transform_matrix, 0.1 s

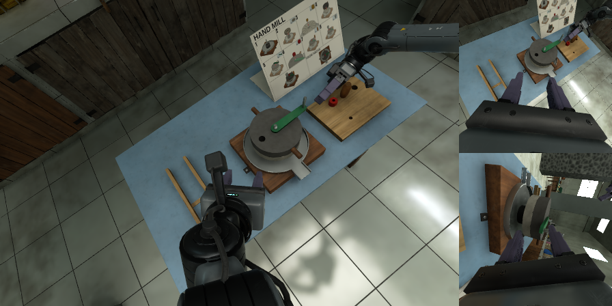R 550 -466 174, 41 87 -27, -18 37 91, 52. L 637 -27 442, 19 -65 -73, -96 -27 -1, 50. Base. Camera 539 77 867, 31 -31 -90, -90 -39 -18
right matrix: -0.895 -0.176 0.410 0.550 0.326 0.367 0.871 -0.466 -0.304 0.913 -0.271 0.174; gripper: 0.052
left matrix: 0.198 -0.961 0.191 0.637 -0.706 -0.275 -0.652 -0.027 0.680 -0.005 -0.734 0.442; gripper: 0.050
base: 0.000 0.000 0.000

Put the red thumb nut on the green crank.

right matrix: -0.916 -0.274 0.294 0.543 0.131 0.488 0.863 -0.474 -0.380 0.829 -0.411 0.162
left matrix: 0.198 -0.962 0.190 0.637 -0.706 -0.275 -0.653 -0.027 0.680 -0.005 -0.733 0.442
